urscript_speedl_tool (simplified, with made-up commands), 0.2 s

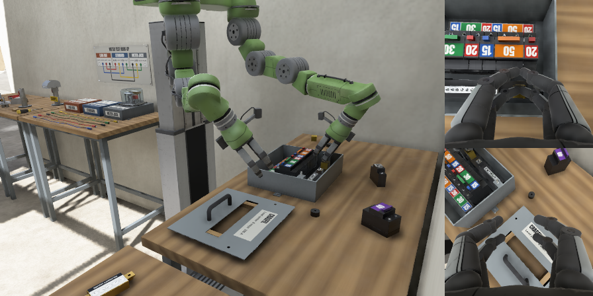R 90 331 826, 56 82 12, 22 -1 -98, 51, tips 19 -34 147, 18 34 147, -18 34 147, -18 -34 147. L 337 408 1083, -40 87 28, 58 0 82, 0, tips 18 8 146, 18 -5 147, -18 -4 143, -18 9 143. Base. Camera 485, -1 32 95, 100 4 0

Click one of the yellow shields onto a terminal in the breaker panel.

right: speedl(in_tool([0.001, 0.002, 0.002, 0.00, 0.00, 0.00]), a=5)
right: rq_move(151)
right: set_thumb([0.000, 0.000, 0.000])
right: set_index([0.000, 0.000, 0.000])
right: set_middle([0.000, 0.000, 0.000])
right: set_ring([0.000, 0.000, 0.000])
left: speedl(in_tool([0.007, -0.001, -0.047, 0.00, 0.00, 0.00]), a=5)
left: rq_move(255)
left: set_thumb([0.000, 0.005, 0.000])
left: set_index([0.000, 0.000, 0.000])
left: set_middle([0.000, 0.000, 0.000])
left: set_ring([0.000, 0.000, 0.000])
set_base([0.000, 0.000, 0.00])
